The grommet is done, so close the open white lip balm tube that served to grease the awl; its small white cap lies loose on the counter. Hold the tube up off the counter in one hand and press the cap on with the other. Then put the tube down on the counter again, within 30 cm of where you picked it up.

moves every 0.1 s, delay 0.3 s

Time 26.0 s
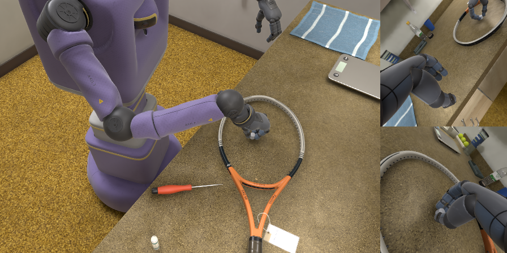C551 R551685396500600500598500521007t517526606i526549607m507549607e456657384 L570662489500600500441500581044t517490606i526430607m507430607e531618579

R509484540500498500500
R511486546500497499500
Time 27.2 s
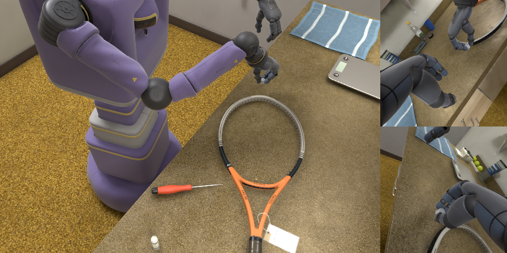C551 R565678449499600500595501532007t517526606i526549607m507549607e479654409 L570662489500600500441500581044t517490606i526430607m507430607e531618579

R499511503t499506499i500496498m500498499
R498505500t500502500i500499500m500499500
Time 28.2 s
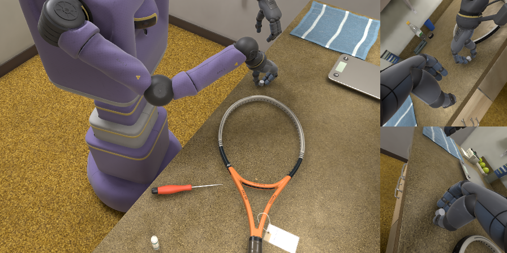C551 R567687455500600500594500534025t517518606i526559607m507559607e479657415 L570662489500600500441500581044t517490606i526430607m507430607e531618579

hold
hold
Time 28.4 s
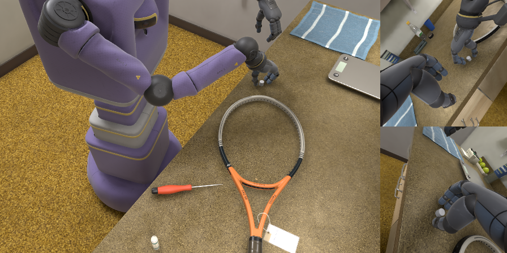C551 R567687455500600500594500534031t517517606i526563606m507563606e479657415 L570662489500600500441500581044t517490606i526430607m507430607e531618579

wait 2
R498498499
hold
R499498499
hold
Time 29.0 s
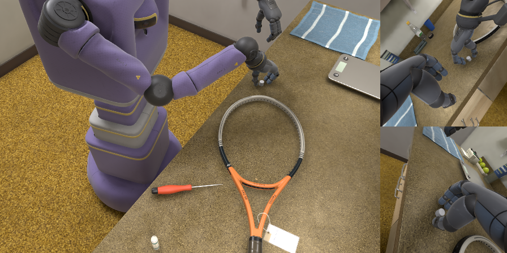C551 R567687455500600500594500534030t517517606i526563607m507563607e479657415 L570662489500600500441500581044t517490606i526430607m507430607e531618579

hold
R497489498t499495500i500505500m500505500
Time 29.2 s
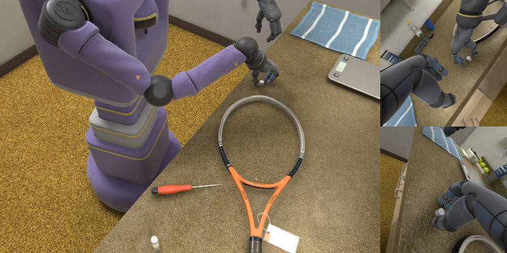C551 R567687455500600500594500534030t517517606i526563607m507563607e479657415 L570662489500600500441500581044t517490606i526430607m507430607e531618579

R494478495t499493500i500507500m500507500
R488471487502504498500
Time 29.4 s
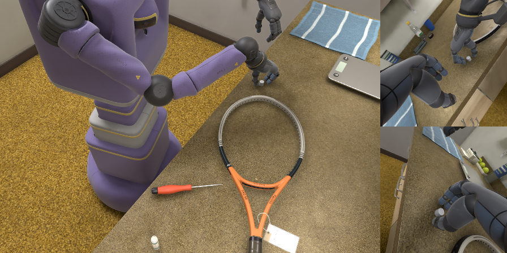C551 R567687454500600500594500534030t517517606i526563607m507563607e479657415 L570662489500600500441500581044t517490606i526430607m507430607e531618579

R481470479504507497500e488501474
R475472472506511495500
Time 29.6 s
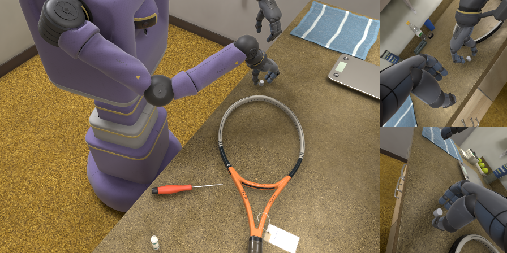C551 R566684454500600500594500534035t517515606i526565607m507565607e479657414 L570662489500600500441500581044t517490606i526430607m507430607e531618579

R473475468507514493500 L498499498
R471479467507515492500 L497500492
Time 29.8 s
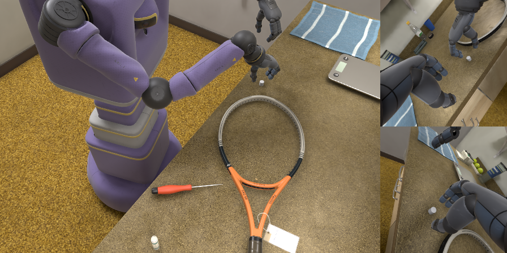C551 R564678451502600502595497531043t516511606i526569607m507569607e478656411 L570662489500600499441500581044t517490606i526430607m507430607e531618579

R470482465507515492500 L497502485
R470485465507514492500 L497504478
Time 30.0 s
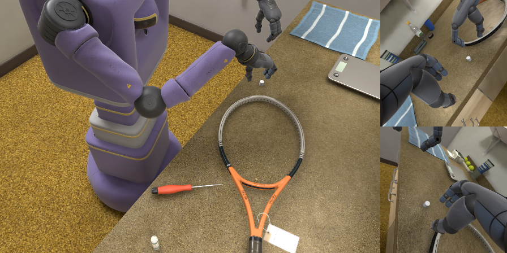C551 R558672444507600506597492522044t516510606i526570606m507570606e474657404 L570662489500600500441500581044t517490606i526430607m507430607e531619579

R469486464507515492500 L496506474
R469488464508515492500 L496507470
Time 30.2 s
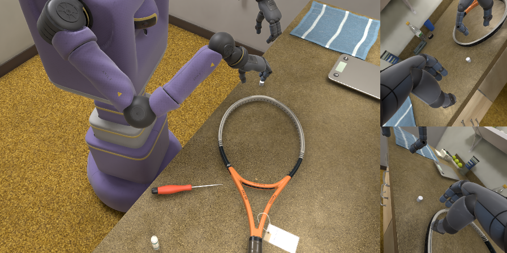C551 R552667437515598510598485510044t516510606i526570606m507570606e467660397 L570662487500600499441500581044t517490606i526430607m507430607e531619578

R469489464508515492500 L496509468
R469491464507515492500 L495510468
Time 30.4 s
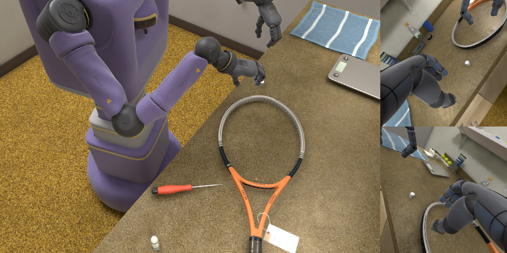C551 R546664429522597513598478498044t516510606i526570606m507570606e459663392 L569663482500600500441500581044t517490606i526430607m507430607e532619574

R469492463507515492500 L495511469
R469493464507514492500 L496513471
